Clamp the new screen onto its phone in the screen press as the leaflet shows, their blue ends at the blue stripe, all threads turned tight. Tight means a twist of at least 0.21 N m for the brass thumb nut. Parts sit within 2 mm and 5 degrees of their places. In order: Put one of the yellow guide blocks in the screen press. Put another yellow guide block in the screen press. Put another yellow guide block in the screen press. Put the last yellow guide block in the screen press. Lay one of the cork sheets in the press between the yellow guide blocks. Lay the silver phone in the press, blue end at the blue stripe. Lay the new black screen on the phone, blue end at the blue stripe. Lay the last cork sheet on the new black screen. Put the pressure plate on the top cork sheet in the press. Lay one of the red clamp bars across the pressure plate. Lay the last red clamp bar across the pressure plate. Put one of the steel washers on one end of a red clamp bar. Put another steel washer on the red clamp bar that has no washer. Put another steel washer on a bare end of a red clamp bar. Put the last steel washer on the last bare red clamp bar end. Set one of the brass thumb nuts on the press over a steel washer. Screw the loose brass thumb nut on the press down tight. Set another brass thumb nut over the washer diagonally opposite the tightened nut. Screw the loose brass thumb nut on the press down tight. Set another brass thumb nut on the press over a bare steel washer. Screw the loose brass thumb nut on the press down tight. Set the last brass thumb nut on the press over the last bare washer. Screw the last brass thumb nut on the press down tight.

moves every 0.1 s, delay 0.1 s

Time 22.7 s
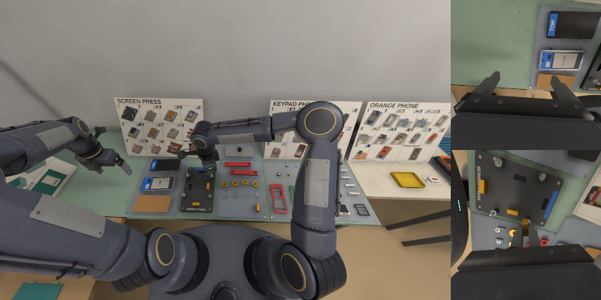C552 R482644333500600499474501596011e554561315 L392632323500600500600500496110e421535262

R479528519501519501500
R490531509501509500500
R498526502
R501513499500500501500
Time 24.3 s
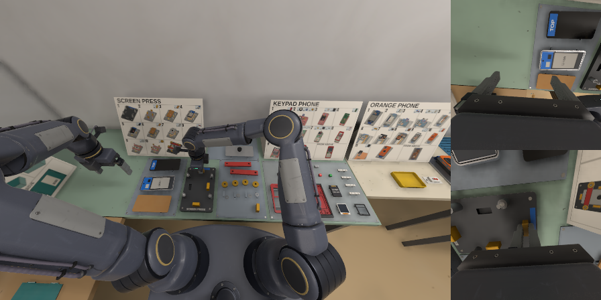C552 R472661341499600500503500600011e542571321 L392632323500600500600500496110e421535261

R501499499501500500513
hold
hold
hold
R501498499
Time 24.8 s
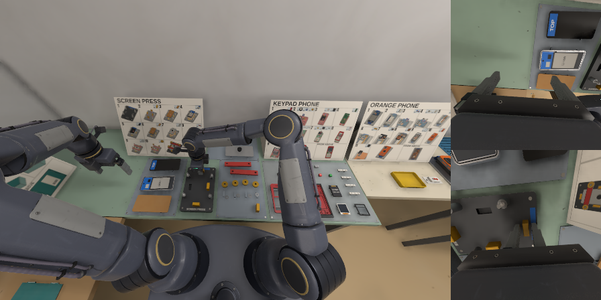C552 R472661341500600501503500600024e542570320 L392632323500600500600500496110e422535261

R501488498500499500500
R504477497500497500500
R513470491500492500500
R525471483500485500500e529483492
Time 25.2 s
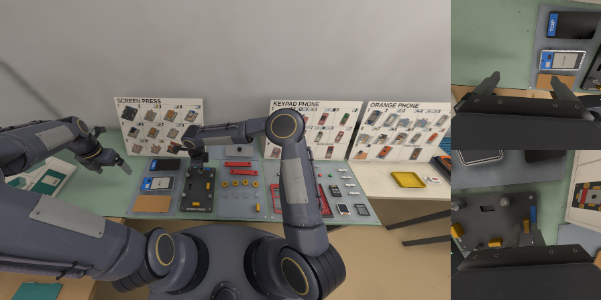C552 R473656341500600500501500600024e543568319 L392632323500600500600500496110e422535261

R534482476500478500500
R541494472500473500500
R543500469500472500500
R543502469499472499500
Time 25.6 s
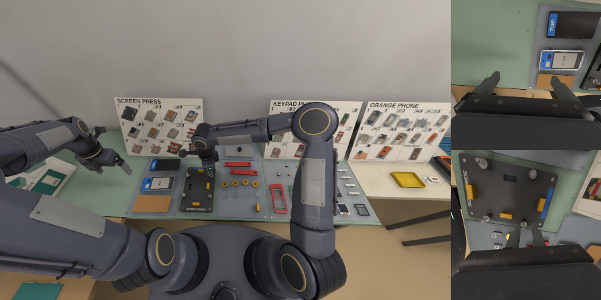C552 R486648332499600501471499596024e558561315 L392632323500600500600500496110e421535262

R544502469499471499500
R544502470500471500500e540494483
R544502469500471500500e541495480
R543503469499472500500
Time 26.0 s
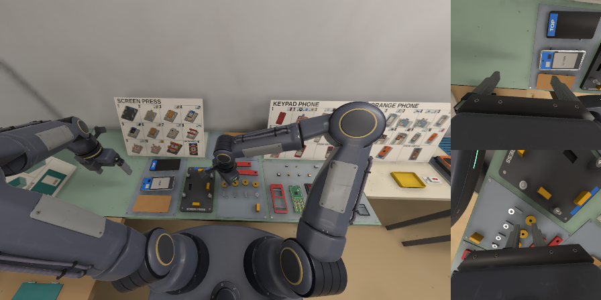C552 R504649319500600501435499576024e574557308 L392632323500600500600500496110e421535262

R542503470499473500500
R543502470500472499500
R540502471500473499500
R538503473500475500500
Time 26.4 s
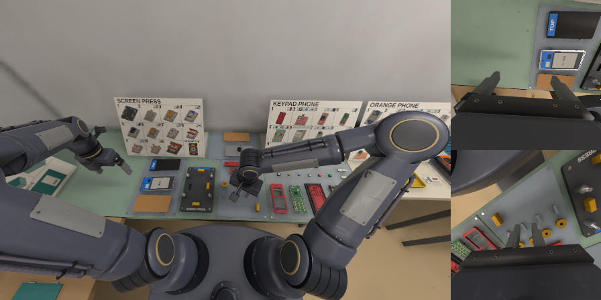C552 R522650306500600500410499543024e590554296 L391632323500600500600500496110e421535262

R530505479499481500500e524498472
R521505485499487500500e516502483
R510503492500493500500
hold
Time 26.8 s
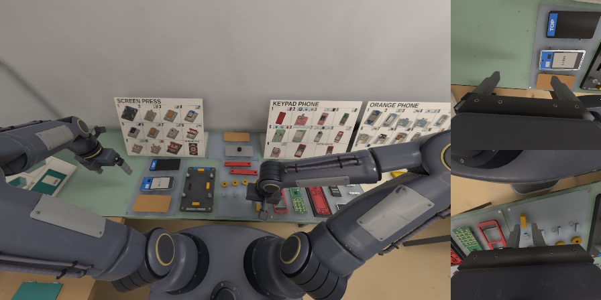C552 R535652298500600500401500515024e600552284 L391632323500600500600500496110e421535262

hold
hold
R500510500499500499500
R500519500
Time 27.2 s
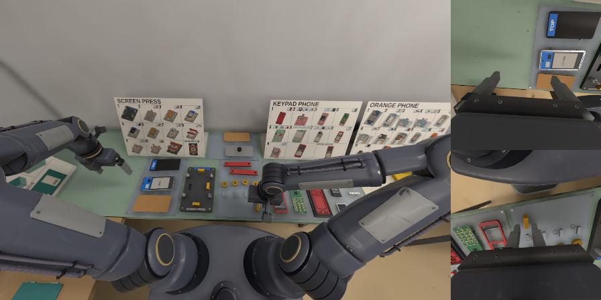C552 R536653297500600500401500513024e601552283 L391632323500600500600500496110e421535262

R499521500
R500516499
R500509499
hold
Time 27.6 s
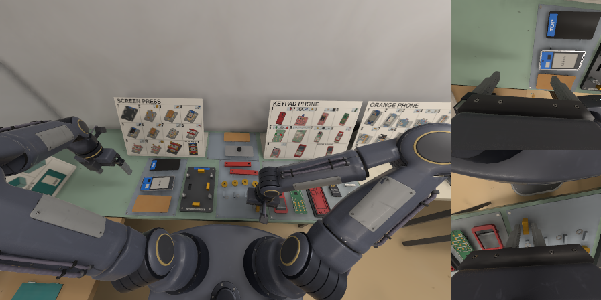C552 R536661297500600499401501512024e599557292 L391632323500600500600500496110e421535262

hold
hold
R501499499500501500476
hold
hold
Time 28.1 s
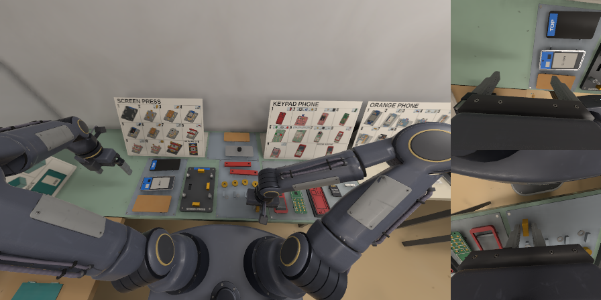C552 R536661297501600499401501513024e599557292 L391632323500600500600500496110e421535262

hold
hold
hold
R500494500
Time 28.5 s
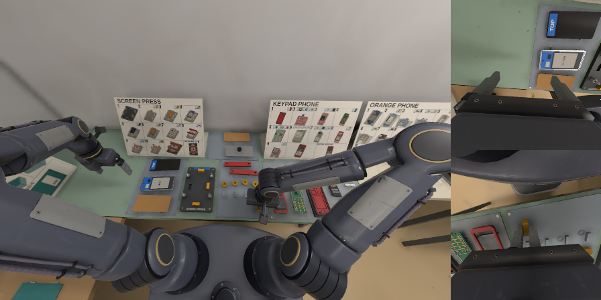C552 R536661297500600499401501513011e599557292 L391632323500600500600500496110e421535262

R500483500
R495471501
R487464503500499500500
R475468507
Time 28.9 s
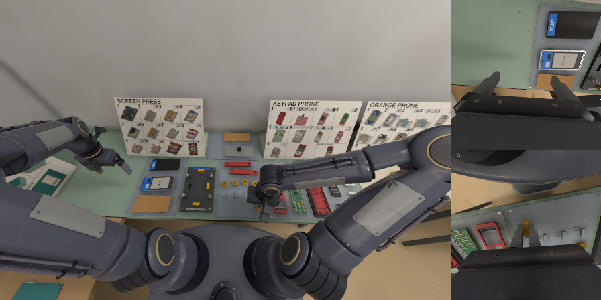C552 R535654298500600499401500513011e599553286 L391632323500600500600500496110e421535262

R462480511500498500500
R453491514e468513547
R450497515500498500500
R451499515500498501500
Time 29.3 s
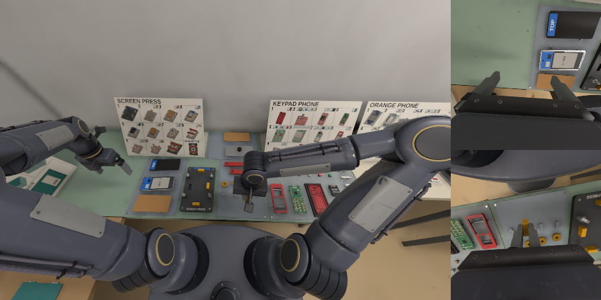C552 R520645302501600499401501511011e590553296 L391632323500600500600500496110e421535262

R451500514500498501500
R451500515
R451499515501498500500
R451499515501498501500
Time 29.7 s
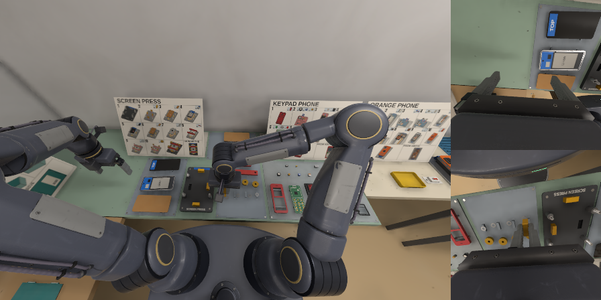C552 R499645309501600498400501509011e572559311 L391632323500600500600500496110e421535262

R450499515501498501500e457516518
R451500515500498501500
R453501515500498501500
R457507514501498501500
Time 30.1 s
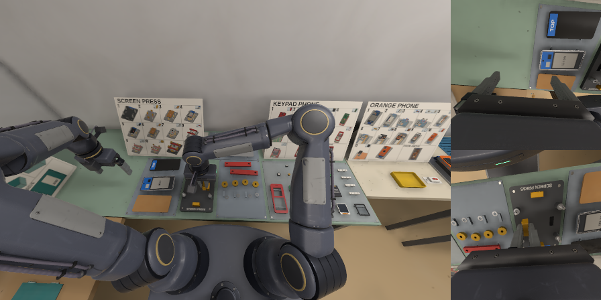C552 R475645317501600498400501505011e548567319 L392632323500600500600500496110e421535262

R464518511
R475525507
R488524504
R498516501
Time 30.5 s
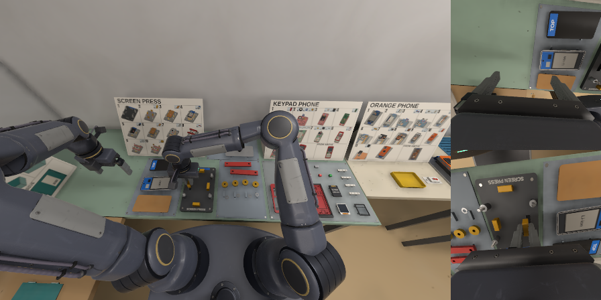C552 R462652321501600499400501504011e537573321 L392632323500600500600500496110e422535262

R501507499500499500500
hold
R501499499500500500500
hold
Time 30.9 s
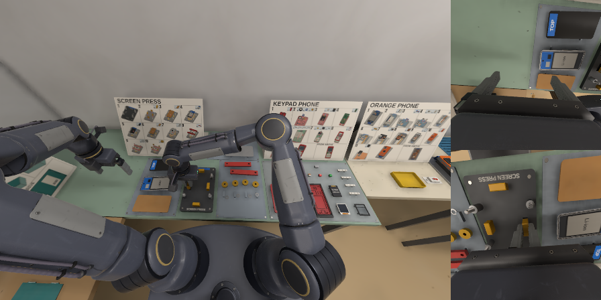C552 R461657321501600499400501503011e535575322 L392632323500600500600500496110e422535262

R501500500
R502501500
R502504499501501501500
R501507499
R501509499
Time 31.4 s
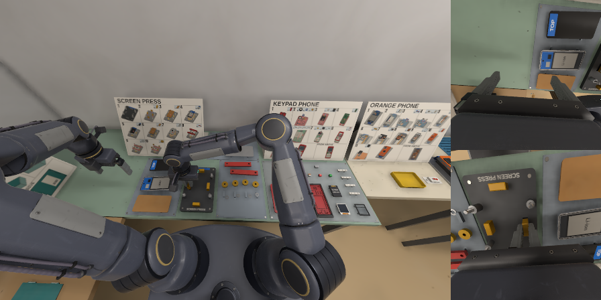C552 R461658321500600499400500504011e536575322 L392632323500600500600500496110e422535262

R501508499e499508504
R501507499
hold
hold
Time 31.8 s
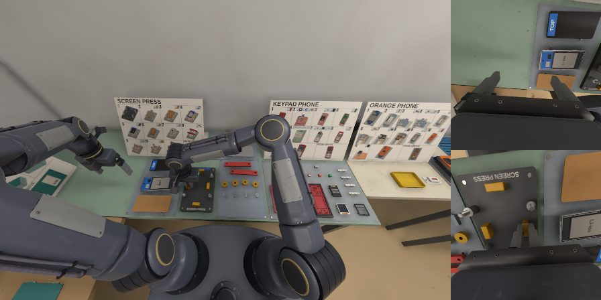C552 R461661321500600500400500504011e536578323 L392633323500600500600500496110e421535262

R501501499500500500500
hold
R501501499500500500540
R501501499500500500540
R501501499500500500540
R501501499500500500540
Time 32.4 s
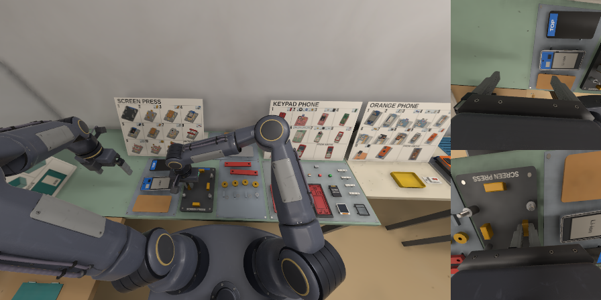C552 R461661321500600499400500504015e536578323 L392632323500600500600500496110e421535262

R501499499500500500540
R501498499500500500540
R500498499500500500534
R500499499
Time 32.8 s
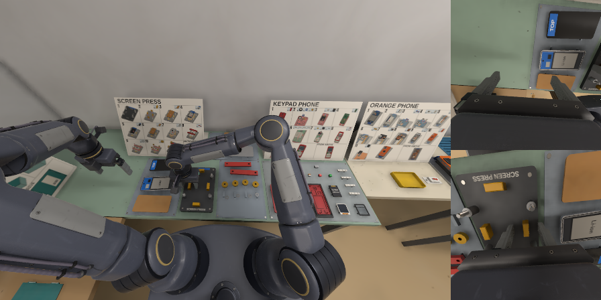C552 R461661321500600499400500504063e535578323 L392632323500600500600500496110e421535262

hold
hold
hold
hold
R501493499
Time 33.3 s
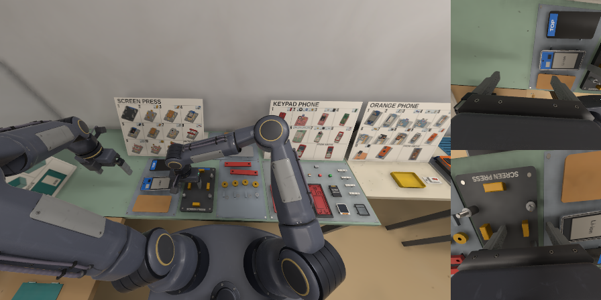C552 R461661321500600499400500504084e535578323 L392632323500600500600500496110e421535262

R502482500
R506472506501504501500
R514467516500509500500
R523473527500515500500
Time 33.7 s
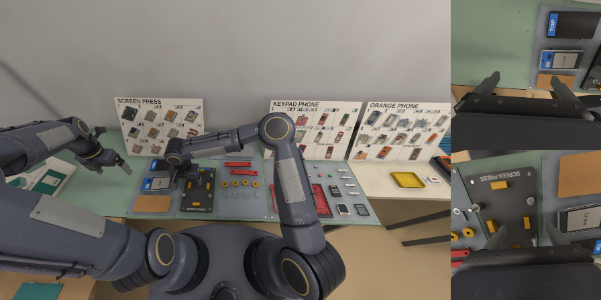C552 R463653323500600500400500508084e538574322 L392632323500600500600500496110e422535262

R530488535500520500500
R535499540500523500500
R535503540500524500500e525503503
R534503540501524500500e523505503
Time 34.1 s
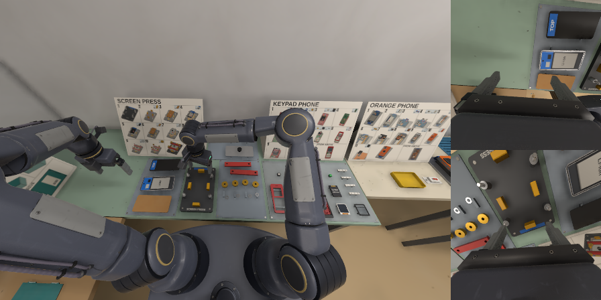C552 R475649339500600499407500537084e548570321 L392632323500600500600500496110e421535262

R534503540501523500500
R534503540500523500500
R535503541500523500500
R535503541500523499500
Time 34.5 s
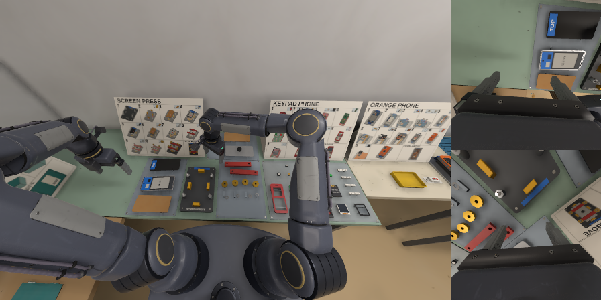C552 R492650359499600499429500570084e559573322 L392632323500600500600500496110e421535261

R534503540501523499500
R535503541501524500500
R535503540501524500500
R535503540500523500500e504516507
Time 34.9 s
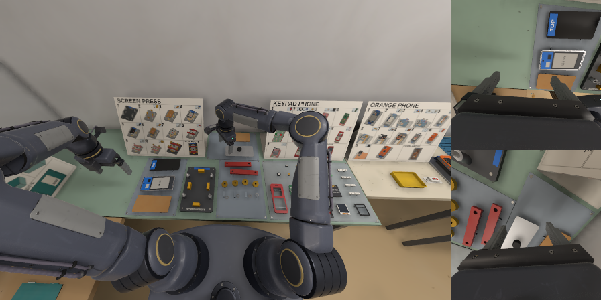C552 R504651374500600500453500588084e561575323 L391632323500600500600500496110e421535261

R534503540500523500500e501519509
R534503540501523500500e497519509
R532503537501522500500e493520509
R528503532501519500500
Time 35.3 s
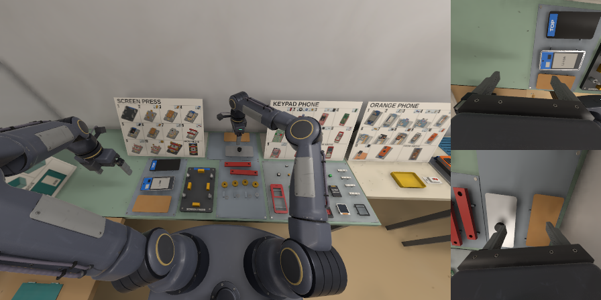C552 R520653394500600500490500600084e561584327 L391632323500600500600500496110e421535261

R519503522501513499500
R512503513501508499500
R505501505
hold
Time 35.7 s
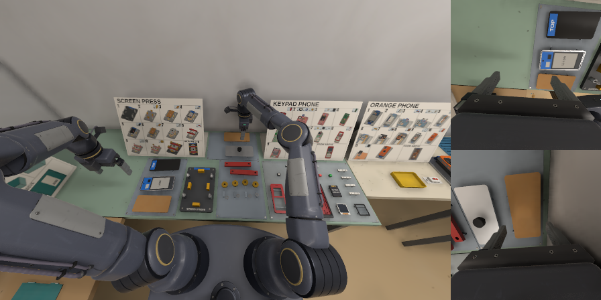C552 R526655400500600500504500600084e559589329 L391632323500600500600500496110e421535261

hold
hold
R500510499500500501500
R500519499
R500522499
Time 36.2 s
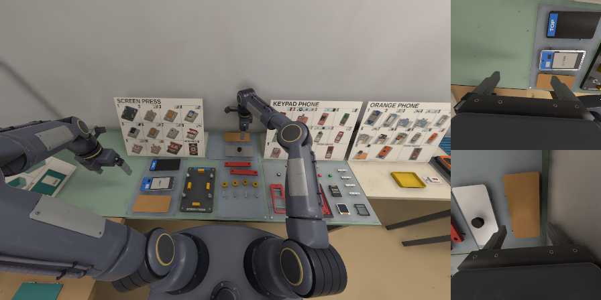C552 R526656401500600501504499600084e559590329 L392632323500600500600500496110e421535261

R500516499500499500500
R500509498
hold
R501500499
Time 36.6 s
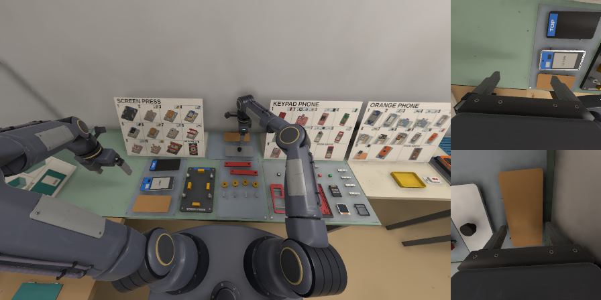C552 R526663400500600500503500600084e559593330 L391632323500600500600500496110e421535261

hold
R501499499500500500460
R500499499500500500460
R500499499500500500460
hold
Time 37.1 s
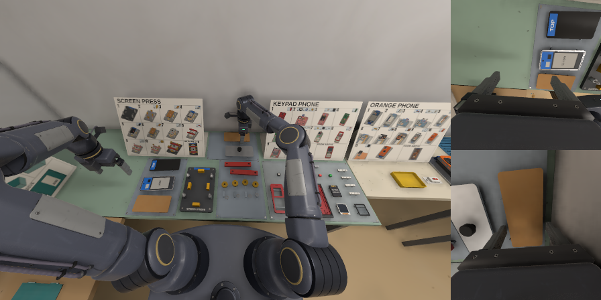C552 R526664401500600500503500600084e559593330 L391632323500600500600500496110e421535261

hold
R501499499500500500460
R501499499500500500490
R501499499500500500490
R501497499500500501490
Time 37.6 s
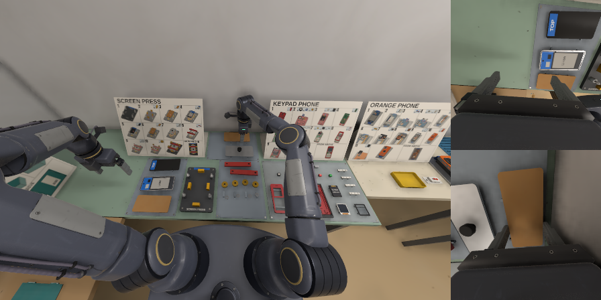C552 R526663401500600500503500600070e558593330 L391632323500600500600500496110e421535261

R500488499
R499477497500499500500
R494468490500495500500
R489465482500490500500
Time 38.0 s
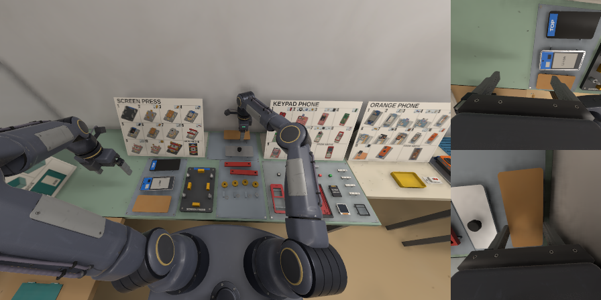C552 R524655399499600500500500600070e559588329 L391632323500600500600500496110e421535261

R481474471500483500500
R474486462500478500500e512478490
R471495459500475500500
R471498458500474500500
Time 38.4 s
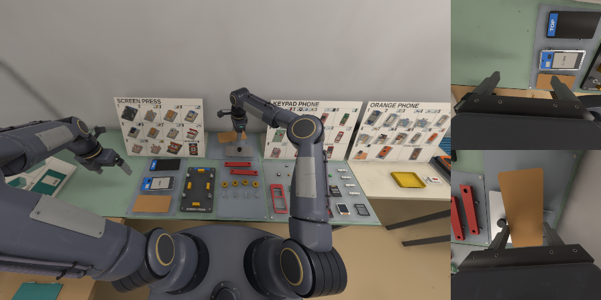C552 R514648385500600500470500595070e563578324 L391632323500600500600500496110e421535261

R470499458500474500500
R471498458499475500500
R470498457499475500500
R471498458500475501500e496495498
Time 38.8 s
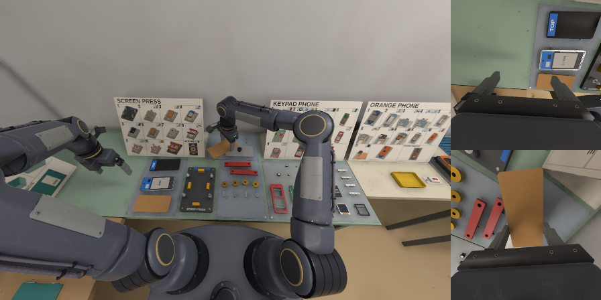C552 R501648367500600500437500577070e563572322 L391632323500600500600500496110e421535261

R470499458500475501500
R472499459499475500500
R470498458499474500500
R471499459500475500500
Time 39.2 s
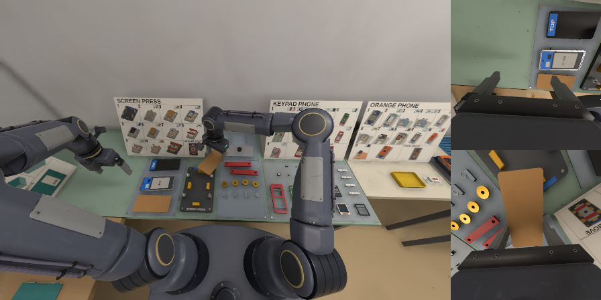C552 R490647352500600500415500552070e560571321 L392632323500600500600500496110e421535261

R470499458500475500500
R471500458500475500500e481502502
R474507463500478501500
R478516468499481501500
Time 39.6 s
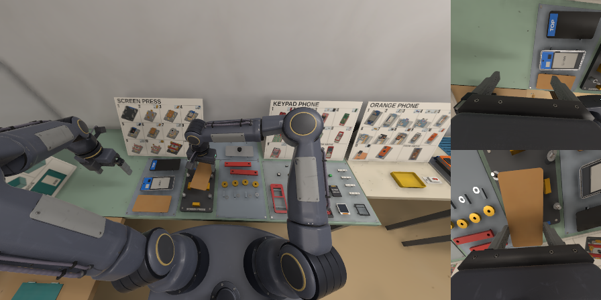C552 R477648335501600500402500518070e553570321 L392632323500600500600500496110e421535262

R487519479499488500500
R495518491500495500500
R499511497
hold
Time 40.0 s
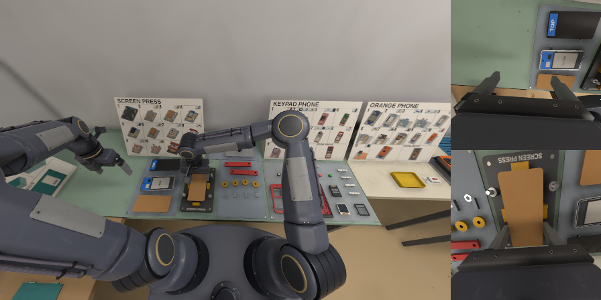C552 R472656328500600499400500503070e547573323 L392632323500600500600500496110e421535262

hold
hold
R501501500
R501503500
R501506499
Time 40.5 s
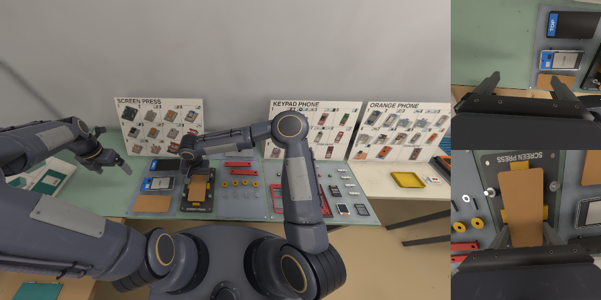C552 R472656328500600500400500503070e546574323 L392632323500600500600500496110e421535262

R501509499
R502510499
R502509499
R501507499
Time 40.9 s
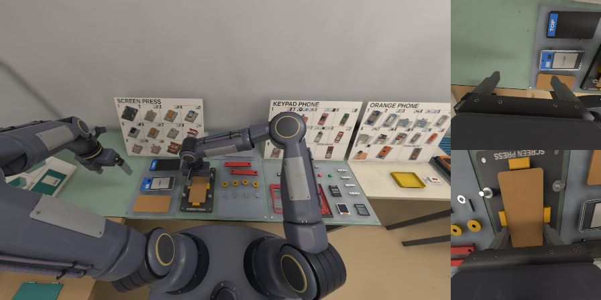C552 R472660328500600499400500503070e546575324 L392632323500600500600500496110e421535262

R500506499
hold
hold
hold
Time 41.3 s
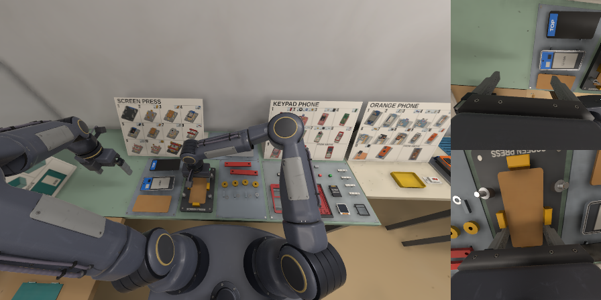C552 R472663328500600500400500503070e545576324 L392632323500600500600500496110e421535262

R501500499500500500510 L501499499500500500474
R501500499500500500509
hold
hold
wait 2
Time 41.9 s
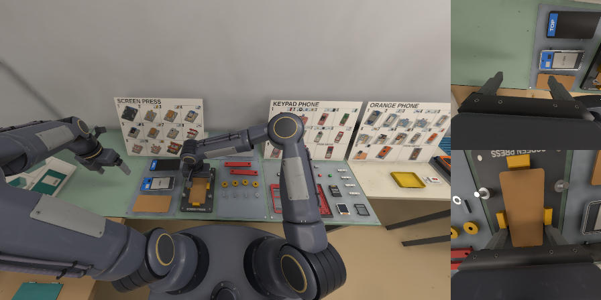C552 R472663328500600499400500503080e545576324 L392632323500600500600500496090e421535262

hold
hold
R501493499 L505501499500505500500
R501481499 L513506500500514500500
R505468499500504500500e510487494 L523511501501524500500
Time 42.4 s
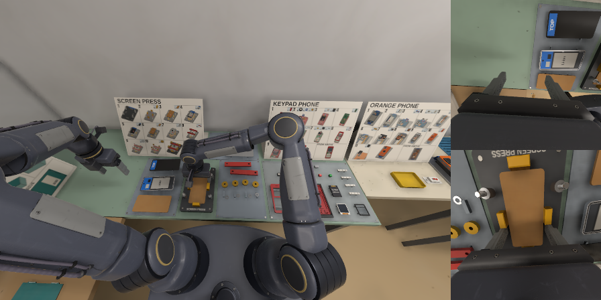C552 R472662328500600499400500503079e545576324 L392633323500600500600500493084e421535262

R513458498500511500500 L531516501501533500500
R524462497500520500500 L536519501500539500500
R532474496500528500500 L537520502500540500500
R538485496500533500500 L538520502501541500500
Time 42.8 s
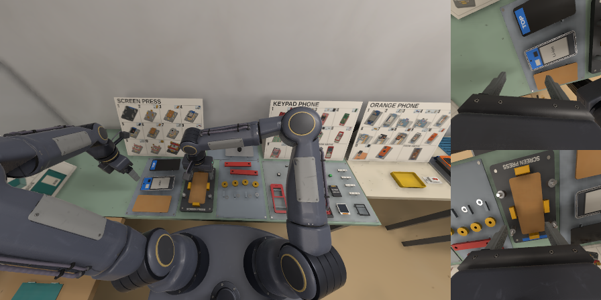C552 R479645327500600500403500524079e556564318 L406641324500600500583500444084e422535264

R539492495500534500500 L537520502501541500500
R539494495500534500500 L537519501500540500500
R539494495500534500500e529483478 L535519501500539500500
R540494495500535499500 L531516501501534500500
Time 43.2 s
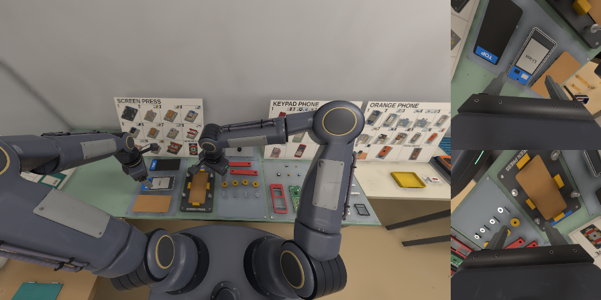C552 R493642326499600500423499563079e566557311 L419648325500600500543500410084e421536268

R540494495500534499500 L523512501501525500500
R539494495500534500500 L514507500500515500500
R539494495500535500500 L507503499500507500500
R539494495499534500500
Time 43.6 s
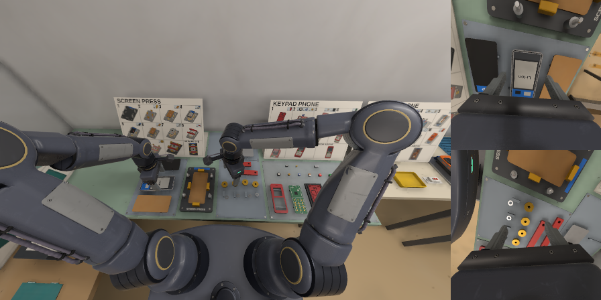C552 R510640324500600501464499593079e577549298 L429654326500600500505500400084e421537273

R538494495499533500500
R538494495500534500500
R539494495500534499500
R539494495500534499500
